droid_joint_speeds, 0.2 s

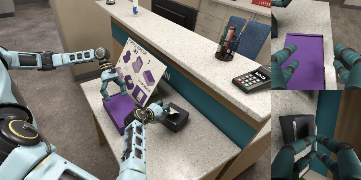R joints 38 57 -58 112 7 -46 65, 602 -222 157, 88 11 -47, 46 6 88, 0, tips 18 -5 130, 19 7 130, -19 6 131, -19 -5 131. L joints 52 27 -53 86 94 -78 37, 477 -7 169, -17 -70 -70, -98 16 8, 72, tips 19 43 131, 19 -45 131, -19 -44 131, -19 45 131. Torso joints 692. Base. Camera 153 -554 746, 48 59 -65, 77 -64 0

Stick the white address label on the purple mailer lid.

[-0.20, -0.28, -0.04, 0.44, -0.43, -0.69, 0.21, 1.00, 0.000, 0.000, 0.000, 0.000, 0.000, 0.000, 0.000, 0.000, 0.000, 0.000, 0.000, 0.000, 0.05, -0.13, 0.13, -0.76, 0.14, -0.05, -0.76, 0.54, 0.000, -0.023, 0.000, 0.000, 0.017, 0.000, 0.000, 0.020, 0.000, 0.000, -0.021, 0.000, 0.000, 0.000, 0.000, 0.00]
